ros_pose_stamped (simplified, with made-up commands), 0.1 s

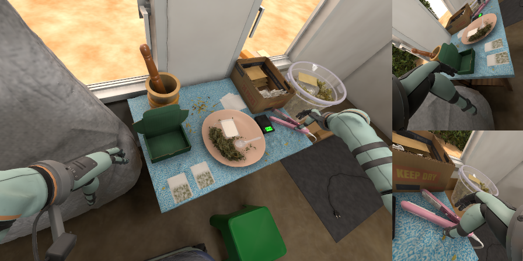R 572 -619 38, 19 18 -96, 70 -71 0, 55, tips 13 5 104, 20 73 105, 5 73 105. L 458 77 161, -4 0 -100, -77 64 3, 81, tips 13 10 103, 18 -89 104, 3 -89 105. Base. Head -17 30. Camera 342 -28 534, 46 -26 -85, -25 -96 15
right_pose: {position: {x: 0.5720, y: -0.6190, z: 0.0376}, orientation: {x: -0.918, y: -0.375, z: -0.123, w: 0.048}}
right_gripper: {position: 0.0554}
right_thumb: {thumb_x: 0.0126, thumb_y: 0.0053, thumb_z: 0.1042}
right_index: {index_x: 0.0200, index_y: 0.0734, index_z: 0.1054}
right_middle: {middle_x: 0.0050, middle_y: 0.0732, middle_z: 0.1047}
left_pose: {position: {x: 0.4581, y: 0.0768, z: 0.1610}, orientation: {x: 0.423, y: -0.906, z: -0.010, w: 0.018}}
left_gripper: {position: 0.0806}
left_thumb: {thumb_x: 0.0127, thumb_y: 0.0103, thumb_z: 0.1033}
left_index: {index_x: 0.0178, index_y: -0.0890, index_z: 0.1043}
left_middle: {middle_x: 0.0035, middle_y: -0.0895, middle_z: 0.1053}
base: {forward: 0.0000, left: 0.0000, turn_left: 0.000}
head: {pan: -0.301, tilt: 0.519}

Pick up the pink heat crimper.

right_pose: {position: {x: 0.5741, y: -0.6149, z: 0.0232}, orientation: {x: -0.918, y: -0.373, z: -0.121, w: 0.048}}
right_gripper: {position: 0.0555}
right_thumb: {thumb_x: 0.0129, thumb_y: 0.0058, thumb_z: 0.1042}
right_index: {index_x: 0.0200, index_y: 0.0728, index_z: 0.1050}
right_middle: {middle_x: 0.0049, middle_y: 0.0727, middle_z: 0.1047}
left_pose: {position: {x: 0.4580, y: 0.0766, z: 0.1611}, orientation: {x: 0.423, y: -0.906, z: -0.010, w: 0.018}}
base: {forward: 0.0001, left: 0.0000, turn_left: 0.000}
